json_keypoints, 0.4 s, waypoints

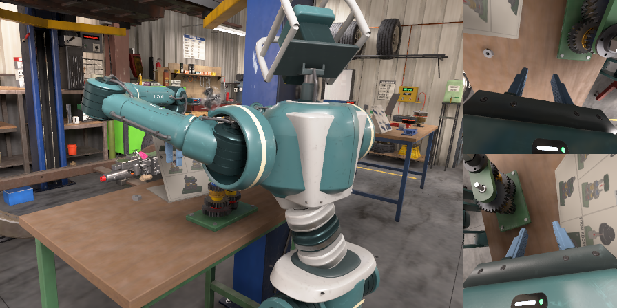R 460 -147 1018, -5 57 -82, 100 9 1, 51. L 437 130 1044, 0 0 -100, -100 -3 0, 48. Base. Camera -451 655 1305, 74 -64 -22, -65 -76 4
{"right": {"points": [465.5, -215.3, 1116.8, 424.4, -150.2, 1018.2, 495.3, -143.4, 1018.8]}, "left": {"points": [437.6, 130.5, 1163.9, 403.6, 129.1, 1044.0, 471.1, 131.3, 1043.8]}, "base": [0.0, 0.0, 0.000]}

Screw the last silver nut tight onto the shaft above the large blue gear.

{"right": {"points": [465.9, -215.1, 1116.7, 424.4, -150.1, 1018.0, 495.4, -143.3, 1018.4]}, "left": {"points": [490.6, 162.2, 1130.8, 461.7, 143.0, 1010.6, 520.5, 181.9, 1011.0]}, "base": [0.6, 0.4, -0.001]}
